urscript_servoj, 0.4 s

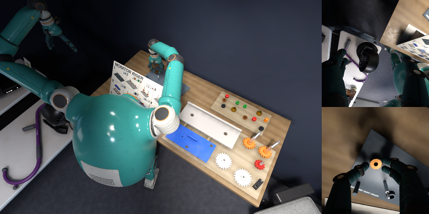R joints 107 23 -103 51 -68 71 -47, 592 -35 874, 2 -3 -100, 6 -100 3, 28, tips 0 -23 145, 12 23 147, -12 22 146. L joints 148 104 -102 104 -61 115 -58, 332 410 1216, -1 -1 -100, 0 -100 1, 126, tips 0 75 145, 12 -74 147, -12 -74 147. Torso joints 465. Base. Camera -321 -329 1876, 51 16 -84, 24 -97 -3
servoj([1.8672, 0.3986, -1.8063, 0.8949, -1.1921, 1.2414, -0.8258]) # right
rq_move(197) # right
set_thumb([0.000, -0.023, 0.145]) # right
set_index([0.012, 0.023, 0.147]) # right
set_middle([-0.012, 0.022, 0.146]) # right
servoj([2.5895, 1.8211, -1.7769, 1.8098, -1.0631, 2.0070, -1.0151]) # left
rq_move(0) # left
set_thumb([0.000, 0.075, 0.145]) # left
set_index([0.012, -0.074, 0.147]) # left
set_middle([-0.012, -0.074, 0.147]) # left
set_torso([0.465])
set_base([0.000, 0.000, 0.0000])

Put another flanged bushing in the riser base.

servoj([1.9194, 0.5177, -1.8047, 1.0515, -1.1903, 1.2506, -0.7566]) # right
rq_move(192) # right
set_thumb([0.000, -0.025, 0.145]) # right
set_middle([-0.012, 0.023, 0.146]) # right
servoj([2.5899, 1.8200, -1.7767, 1.8110, -1.0620, 2.0068, -1.0128]) # left
